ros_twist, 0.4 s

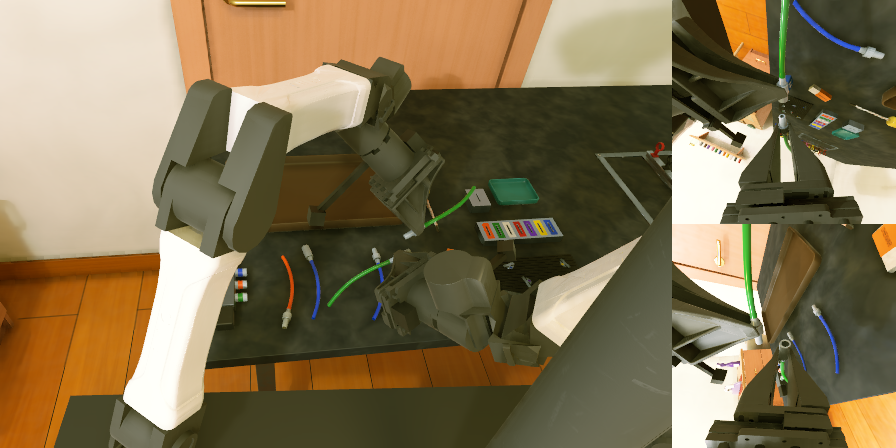R 338 -19 123, 77 48 -42, -29 -32 -90, 13. L 366 -34 165, -16 -70 -69, 88 22 -43, 12. Camera -144 144 701, 69 -8 -72, -5 -100 6

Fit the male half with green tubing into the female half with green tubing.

right_twist: {linear: {x: -0.003, y: 0.077, z: 0.003}, angular: {x: -0.18, y: -0.21, z: 0.30}}
right_gripper: {position: 0.008}
left_twist: {linear: {x: -0.021, y: 0.009, z: -0.031}, angular: {x: -0.01, y: 0.05, z: -0.09}}
left_gripper: {position: 0.007}
